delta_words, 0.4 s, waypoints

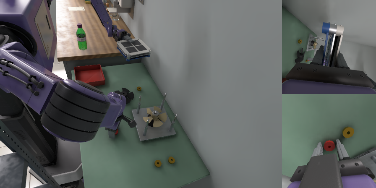R -44 681 396, 0 100 0, 26 0 97, 47. L 1 493 898, 66 1 -75, 1 -100 0, 36. Base. Camera 696, 9 71 69, 99 -13 0

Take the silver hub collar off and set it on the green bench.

R right 12 up 46 away 5 close 3 L up 1 tipaway 0 close 36 B500500500
